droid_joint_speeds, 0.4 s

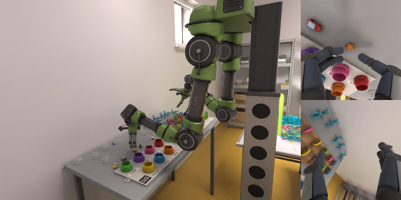R joints 17 -5 138 0 -109 0, 515 -355 224, 86 -27 -43, 42 -12 90, 126, tips 0 -75 146, 12 74 147, -12 74 147. L joints 4 4 106 34 -88 124, 516 188 40, 0 0 -100, 53 -85 0, 31, tips 0 25 129, 12 -23 131, -12 -23 131. Torso joints 593. Base. Camera -166 953 532, 57 -80 -21, -82 -57 -6

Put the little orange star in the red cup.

[0.00, 0.00, 0.00, 0.00, 0.00, 0.00, 0.00, 0.000, 0.000, 0.000, 0.000, 0.000, 0.000, 0.000, 0.000, 0.000, 0.01, -0.04, -0.15, 0.01, 0.14, -0.11, 0.75, 0.000, 0.000, 0.000, 0.000, 0.000, 0.000, 0.000, 0.000, 0.000, 0.000, 0.000, 0.000, 0.000]
